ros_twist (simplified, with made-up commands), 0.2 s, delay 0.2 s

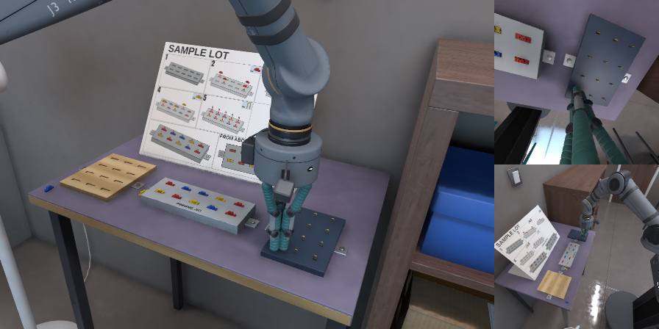R 576 -270 24, 1 0 -100, 87 -49 1, 2. Base. Camera 84 -426 441, 81 36 -46, 43 -90 4

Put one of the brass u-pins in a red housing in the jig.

twist: {linear: {x: 0.002, y: 0.006, z: 0.079}, angular: {x: 0.00, y: 0.00, z: 0.00}}
gripper: {position: 0.000}
cmd_vel: {linear: {x: 0.000, y: 0.000}, angular: {z: 0.00}}
